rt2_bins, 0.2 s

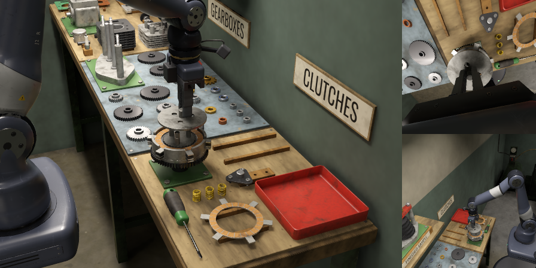R 457 99 162, -1 0 -100, -1 -100 0, 15. Base. Camera 83 -880 715, 33 79 -51, 92 -39 0

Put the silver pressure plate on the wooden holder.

0 153 131 133 128 128 128 233 128 128 128
